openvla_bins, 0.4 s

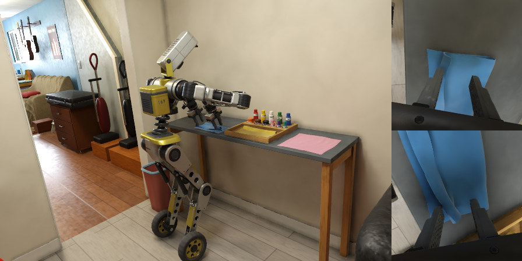R 153 -33 1982, 37 79 49, 66 -60 45, 40. L 29 -61 2117, 37 79 50, 67 -59 45, 40. Base. Camera 598, -9 -95 -29

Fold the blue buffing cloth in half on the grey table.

126 101 119 108 123 151 93 125 101 120 109 123 150 92 128 128 128
